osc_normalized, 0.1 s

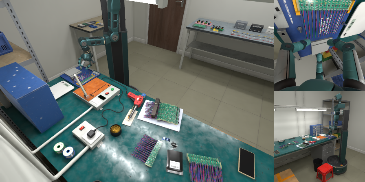R 178 -336 841, 4 -50 -86, 24 -83 50, 53, tips 0 -38 153, 29 17 152, -29 17 152. Base. Camera 1396 -67 1560, -74 14 -66, 19 98 0

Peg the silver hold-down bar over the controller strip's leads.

[-0.030, 0.007, 0.001, -0.005, -0.109, -0.176, 0.52, 0.000, 0.013, 0.000, 0.000, 0.000, 0.000, 0.000, 0.000, 0.000, 0.000, 0.000, 0.000]
